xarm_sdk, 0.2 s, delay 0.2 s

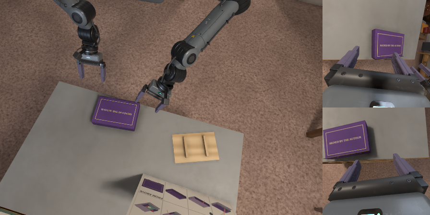R 557 -150 120, 56 -1 -83, -2 -100 0, 94. L 663 139 140, 36 -46 -82, -17 -89 42, 94. Base. Camera 975 200 890, -38 0 -93, -14 99 6
right.set_servo_cartesian([557.2, -150.4, 119.5, -179.8, -33.9, -1.1])
right.set_gripper_position(850)
left.set_servo_cartesian([663.3, 138.7, 140.4, 152.5, -23.2, 0.7])
left.set_gripper_position(850)
base.move(0.0, 0.0, 0.0)

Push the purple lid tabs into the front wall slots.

finish()
